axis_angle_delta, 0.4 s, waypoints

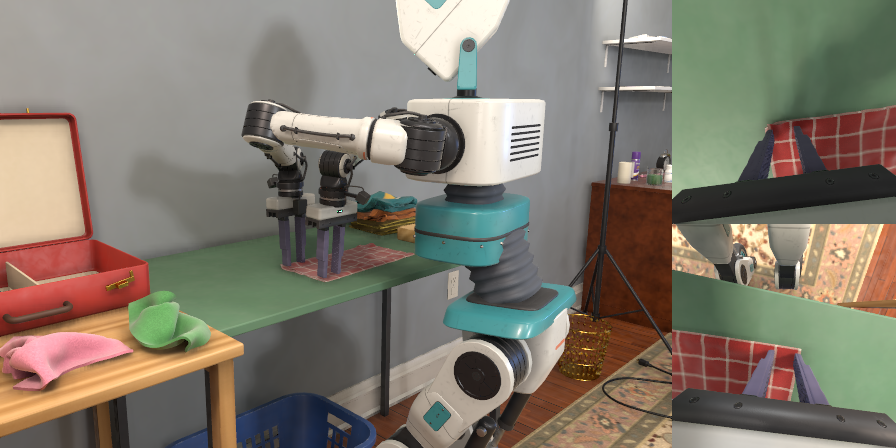R 349 128 21, 8 -1 -100, 12 99 0, 36. L 483 105 21, -5 1 -100, -12 -99 0, 37. Base. Camera -496 1209 421, 59 -78 -20, -80 -61 0

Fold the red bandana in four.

right position: 0.0 0.0 -0.6
left position: 0.0 0.0 -0.8; rotation: 0.24 -0.25 0.94 0.9
base: 0.0 0.0 0.0
